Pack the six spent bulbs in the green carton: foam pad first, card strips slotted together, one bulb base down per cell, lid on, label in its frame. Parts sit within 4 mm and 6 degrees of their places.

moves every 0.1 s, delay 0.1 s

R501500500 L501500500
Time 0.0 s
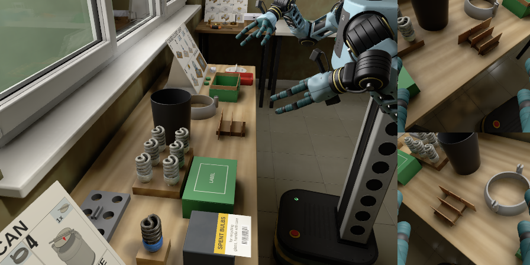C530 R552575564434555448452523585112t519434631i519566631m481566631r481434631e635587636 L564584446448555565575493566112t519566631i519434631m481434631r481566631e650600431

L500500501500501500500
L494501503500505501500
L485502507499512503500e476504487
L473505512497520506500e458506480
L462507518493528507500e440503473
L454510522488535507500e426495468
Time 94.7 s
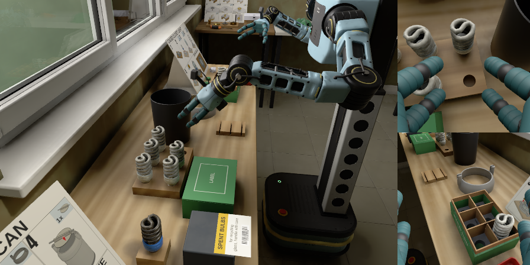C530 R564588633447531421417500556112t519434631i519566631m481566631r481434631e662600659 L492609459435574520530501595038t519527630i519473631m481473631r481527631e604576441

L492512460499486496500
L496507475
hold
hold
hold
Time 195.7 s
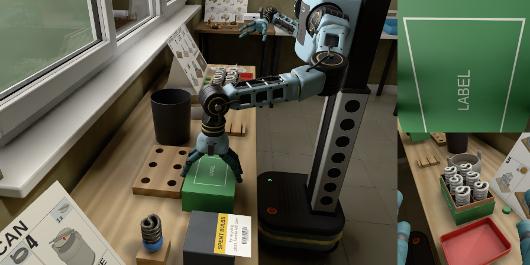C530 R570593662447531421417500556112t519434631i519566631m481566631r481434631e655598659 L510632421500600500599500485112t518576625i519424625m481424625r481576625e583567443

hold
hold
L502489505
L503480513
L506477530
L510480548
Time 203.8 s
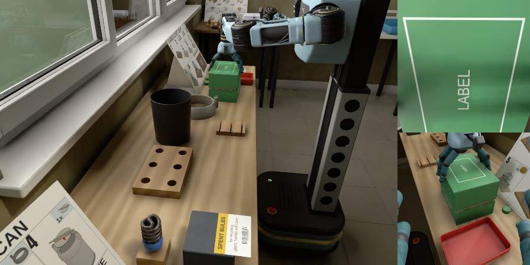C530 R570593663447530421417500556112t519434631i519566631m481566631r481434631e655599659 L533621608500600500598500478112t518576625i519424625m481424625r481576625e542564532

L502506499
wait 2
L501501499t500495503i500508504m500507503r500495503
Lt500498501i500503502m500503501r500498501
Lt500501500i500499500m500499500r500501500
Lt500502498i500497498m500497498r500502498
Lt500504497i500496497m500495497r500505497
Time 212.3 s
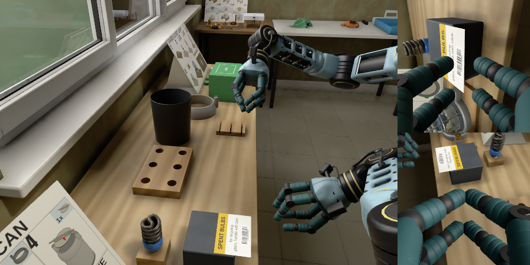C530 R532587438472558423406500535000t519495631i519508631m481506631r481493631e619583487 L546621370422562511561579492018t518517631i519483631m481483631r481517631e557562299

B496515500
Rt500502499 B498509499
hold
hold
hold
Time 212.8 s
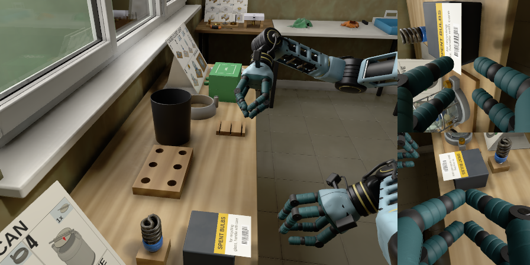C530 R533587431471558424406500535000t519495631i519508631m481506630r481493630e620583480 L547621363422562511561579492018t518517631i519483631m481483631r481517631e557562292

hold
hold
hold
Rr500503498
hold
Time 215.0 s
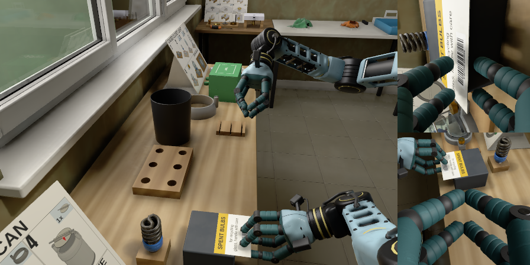C530 R533587431471558423406500535000t519495630i519508630m481506630r481493630e620583480 L528633364414550514549587492018t518517631i519483631m481483631r481517631e558566294

Rr500504499 Li500505500m500506500r500495500
Rt500502499 Lt500495500i500505500m500506500r500494500
Lt500495500i500505500m500506500r500495500
Li500505500m500506500r500495500
Rt500502499 Lt500495500i500505500m500505500r500495500
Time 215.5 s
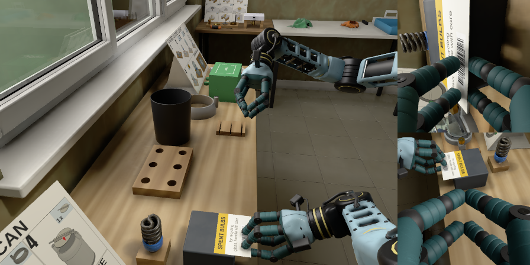C530 R533587431471558423406500535000t519495631i519508631m481506630r481493631e620583480 L528633364414550514549587492002t518509631i519490631m481491631r481509631e558566293

Lt500499500i500502499m500502499r500498499
Lt500497498i500506497m500507496r500493497
Lt500494496i500511494m500512493r500489494
Lt500492496i500513493m500514493r500487493
Lt500493497i500512494r500488494
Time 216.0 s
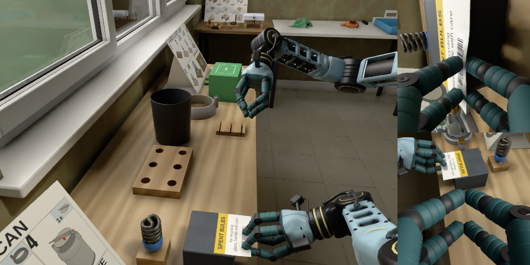C530 R533588431471558423406500535000t519495630i519508631m481506630r481493631e620583480 L528633364414550514549587492000t518507630i519492631m481493631r481507631e558566293

hold
hold
L500497499
L498495499499500499500
L497493499498500497500
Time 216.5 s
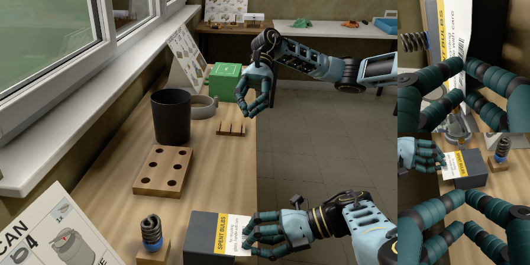C530 R533588431471558423406500535000t519495630i519508631m481506630r481493631e620583480 L528632364414550513549587492000t518505630i519493630m481493631r481506630e558566293

Rr500503498 L496492500497499496500t500495498
L497492500495497495500i500512495e497490506
L499493500493495496500
L501494500491495497500
L502496499492495499500
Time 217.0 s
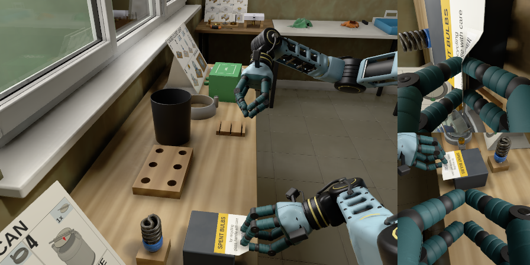C530 R533588431471558423406500535000t519495630i519508631m481506630r481493630e620583480 L527630365417555507554583489000t518505630i519493630m481494631r481506630e557563295

L501498498496497500500
L501499499500500500500
L500500499503502500500
L500500499505503499500
L500500499505503499500
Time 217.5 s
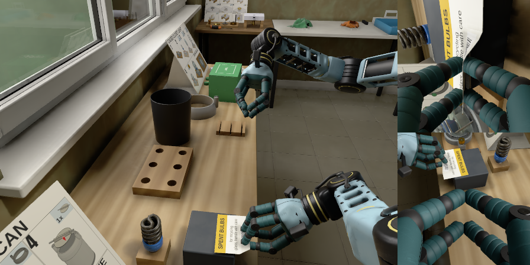C530 R533587431471558423406500535000t519495630i519508631m481506630r481493630e620583480 L527629364417556504555582487000t518505630i519494630m481494631r481506630e557563297

L501500499505503499500
Ri500497499 L501500499
L501500499502502500500
L501500499501501500500
Ri500497498
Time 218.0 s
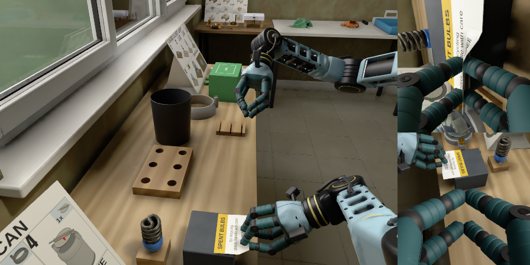C530 R533588431471558423406500535000t519495630i519508631m481506630r481493630e620583480 L527629365418556509555583489000t518506630i519494631m481494631r481506630e557563293

hold
hold
L501499499501500500500
L501498498502501500500
hold
L501498498
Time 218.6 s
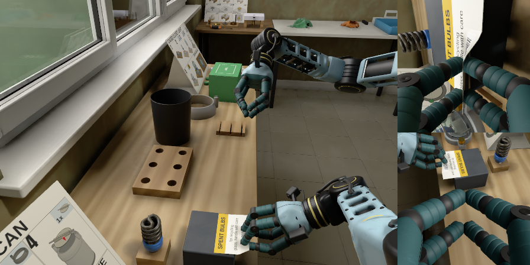C530 R533588431471558423406500535000t519495630i519508630m481506630r481493630e620583480 L527629365418556510556583490000t518506630i519494631m481494631r481506630e558563293

hold
L501499499
Ri500496499
hold
hold
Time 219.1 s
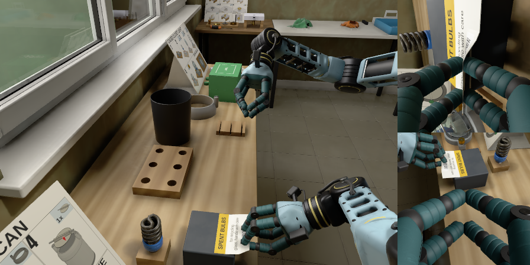C530 R533588431471558423406500535000t519495630i519508630m481506630r481493630e620583480 L527629364418556512555583490000t518506630i519494631m481494631r481506630e558562292

R497503500 L501489499
R492507500 L501477501e498485498
R485513501 L501467510500500499500
R479517503 L500462522500501498500
R477519504 L500465537500502496500
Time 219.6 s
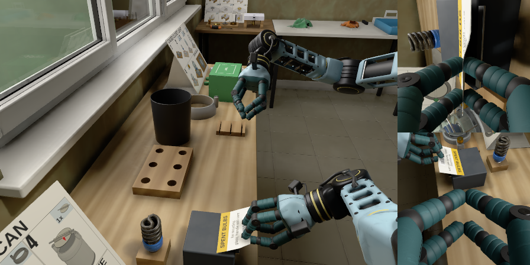C530 R531590432472557423406500535000t519495630i519508631m481506630r481493630e618584479 L527623365418556512556583490000t518506630i519494631m481494631r481506630e557559292

R477518504 L500468548500503495500e495488534
R482515502 L501472554500503494500e495489541
R487511501 L501473556500503494500e498490544
R493506500 L502474556500503494500e500492545
L501474553500503495500e502491541
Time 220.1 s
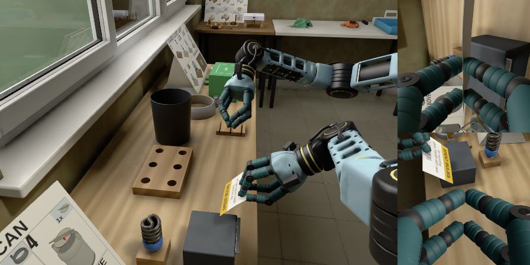C530 R522597433472557423406501535000t519495630i519508631m481506630r481493630e612585475 L527611384423562514561578488000t518506630i519494631m481494631r481506630e555554305

R500501499 L502480544500503496500
L501484533
L501490519501502498500
L501495508501501499500
Li500512494r500490496
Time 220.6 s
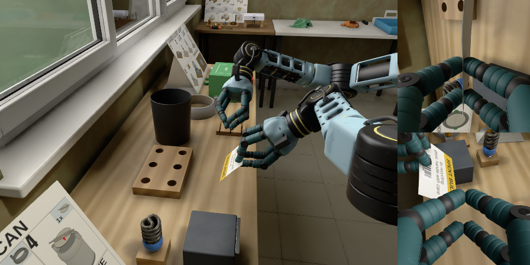C530 R521597433472557423406500535000t519495630i519508631m481506630r481493630e611585474 L527603402427567515565574486000t518506630i519494631m481494631r481506630e556551319

hold
hold
hold
L501499499 B500497500
B501493500
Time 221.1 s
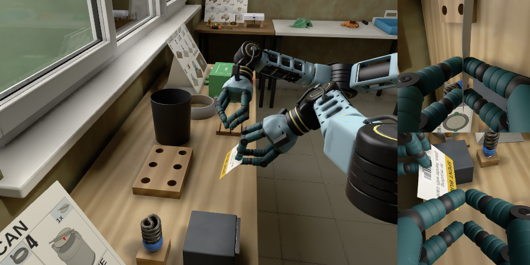C530 R521597433471557423406500535000t519495630i519508631m481506630r481493630e611585474 L527603402427567516565574486000t518506630i519494631m481494631r481506630e556551319

B501488500
B502483500
B502477500
B503473500
B503468500
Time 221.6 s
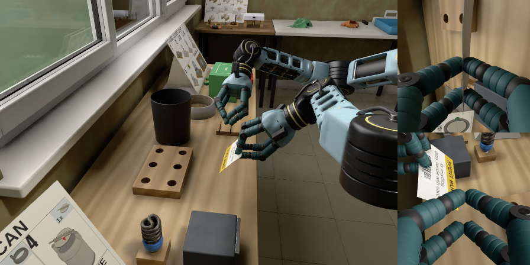C530 R521597441471558423406500535000t519495630i519508631m481506630r481493630e611585482 L527602410427567516565574486000t518506630i519494631m481494631r481506630e557551327

B504464500
B504460500
B505456500
B505452500
B505448500
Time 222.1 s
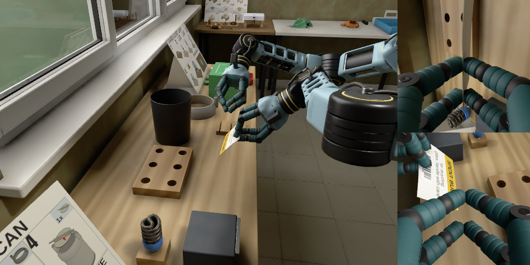C530 R522597461471558423406500535000t519495630i519508631m481506630r481493630e612585502 L528602430427567516565574486000t518506630i519494631m481494631r481506630e558551347

B505445501
B506443501
Rt500501499 B506440500
B507438500
B507436500
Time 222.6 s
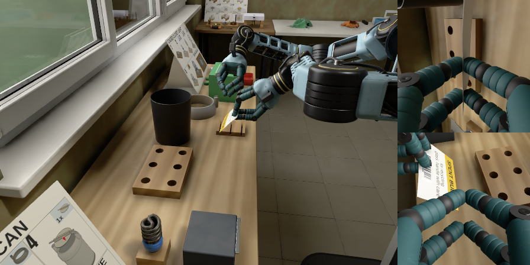C530 R524597492472558423406500535000t519495630i519508631m481506630r481493630e614585533 L530602461427567516565574486000t518506630i519494631m481494631r481506630e560551378

B507435500
B506434500
B506433500
B507433500
B507434500
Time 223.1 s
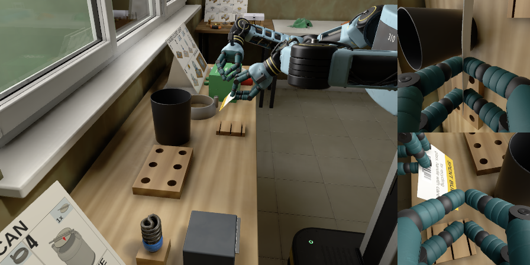C530 R526597531472558423406500535000t519494630i519508630m481506630r481493630e616585576 L532602501427567516565574486000t518506630i519494631m481494631r481506630e562551421

B507434500
B507435501
B507436501
B506438500
B506440500
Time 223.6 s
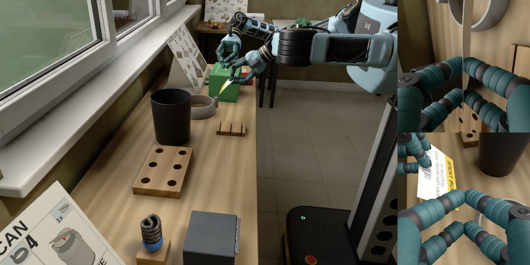C530 R527598564472557423406500535000t519494630i519508630m481506630r481493630e617585605 L533602533427567516565574486000t518506630i519494631m481494631r481506630e563551449

B506443500
Rt500502500 B506445500
B505448500
B505452500
B504456500
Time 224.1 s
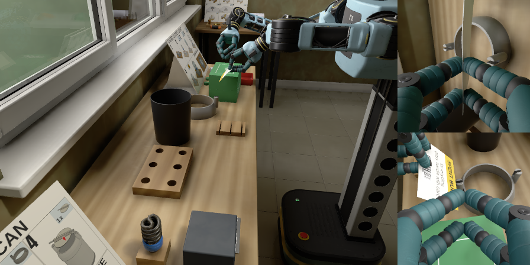C530 R529598595472557423406500535000t519494631i519508630m481506630r481493630e619585636 L535602564427567516565574486000t518506630i519494631m481494631r481506630e565551480

Rt500502499 B504460500
B504464500
B503468500
Rt500502499 B503473501
B502478500
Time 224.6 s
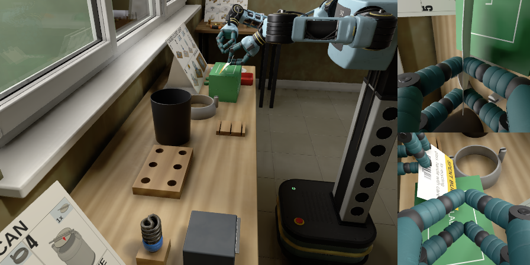C530 R530598618472557423406500535000t519495630i519508630m481506630r481493630e620585660 L536603587427567516565574486000t518506630i519494631m481494631r481506630e566551504

B502483500
B501488500
B501493500
hold
hold
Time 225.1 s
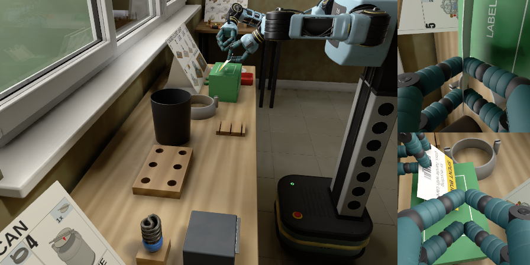C530 R530597625472557423406500535000t519495630i519508630m481506630r481493630e620585666 L537602594427567516565574486000t518506630i519494631m481494631r481506630e566551510

R501499502 L502499510
R502499506 L503501522500501499500
R503499512 L503511526499501495500
R503499514 L501521520498501490500
R503499514 L500522510497500485500
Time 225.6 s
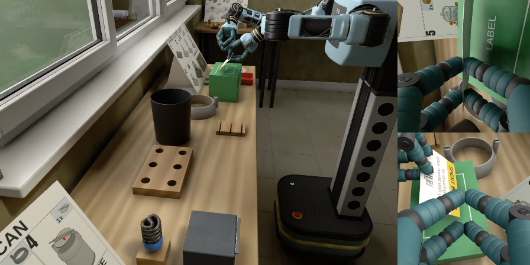C530 R531597626472557423406500535000t519495630i519508630m481506630r481493630e621584666 L537603599429568516567573485000t518506630i519494631m481494631r481506630e567553515

R502499512 L500519503496500481500
R502499510 L501514499496500480500
R502499508 L502511499496500480500e503505506
R502499505 L502508499497501484500e502503505
L502506499498501488500e502502505
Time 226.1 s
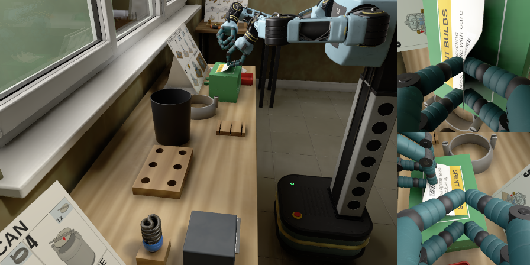C530 R531597632472557423406500535000t519495630i519508630m481506630r481493630e621583667 L537612602448585511583553482000t518506630i519494631m481494631r481506630e569557519

Le501502503
R501499499
hold
hold
R503507490497501501500 L500499500500499499500
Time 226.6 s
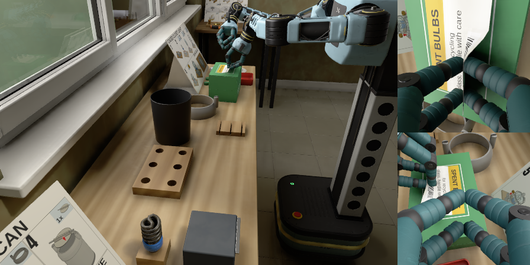C530 R531597633472557423406500535000t519495630i519508630m481506630r481493630e621583667 L538614602457590510588544480000t518506630i519494631m481494631r481506630e569557520

R505517480495501502500 L499500501499499498500
R507528469492501503500 L499500501499499497500t500496498i500513493
R508533463490500504500 L499500500499499497500
R508530467491500504500 L500501500500499497500
R506525476494500503500 L500501499500500496500
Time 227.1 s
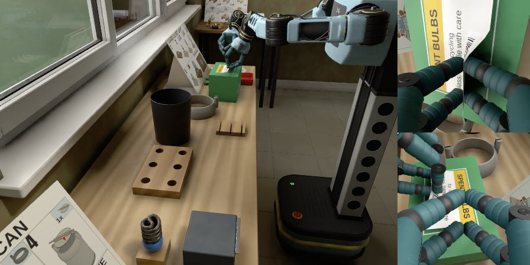C530 R533605625470551419406500535000t519495630i519508630m481506630r481493630e625589665 L537614602460591508589541481000t518506630i519494630m481494631r481506630e570558521

R504520486 L500502499499500495500
R502517492 L500502499499500494500
L499502499499500495500
R501505498 L500501499499500496500
R501502498500500500500
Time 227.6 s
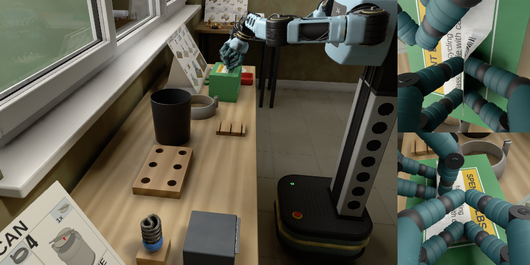C530 R534613618468545417406500535000t519495630i519508630m481506630r481493630e628594662 L537615602467594507592534481000t518506630i519494630m481494631r481506630e571558523

Ri500497499
hold
hold
Lt500498499i500506497m500506497r500495498
L500500499t500499500i500499500m500499500r500499500
Lt500502500i500498500m500498500r500502500
